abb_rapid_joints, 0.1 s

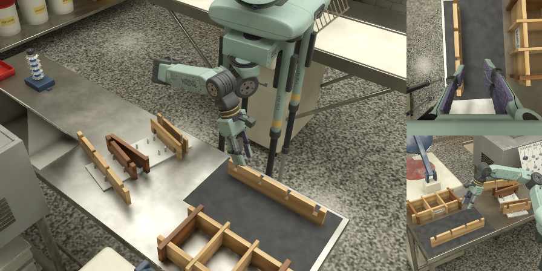R joints 38 109 -65 101 -62 84 -8, 666 228 1043, 8 42 -91, 98 -18 1, 39. Torso joints 584. Base. Camera 1515 583 1921, -65 -39 -66, -52 85 1
MoveAbsJ [38.3,109.2,-65.2,101.1,-61.7,84.1,-8.2], vmax, fine, tool0;
g_MoveTo 38.8;
Set_torso [583.6];
Set_base [0.0,0.0,0.0];

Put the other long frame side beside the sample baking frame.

MoveAbsJ [44.3,106.9,-63.9,99.0,-61.5,87.4,-14.3], vmax, fine, tool0;
Set_base [-0.1,0.1,0.0];
